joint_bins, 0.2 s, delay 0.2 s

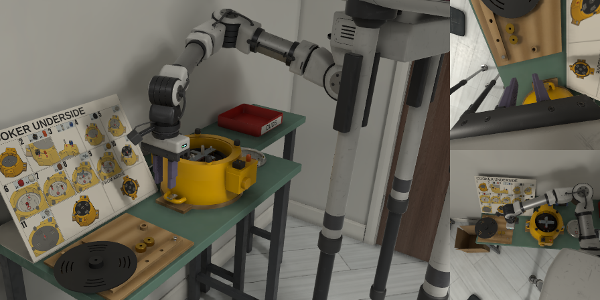R joints -18 105 -101 107 -79 74 17, 403 458 901, 0 1 -100, 96 27 1, 31. Torso joints 642. Base. Camera -462 1044 1447, 68 -61 -41, -65 -76 4

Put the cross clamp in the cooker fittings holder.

162 133 134 149 129 127 115 69 128 128 128 128
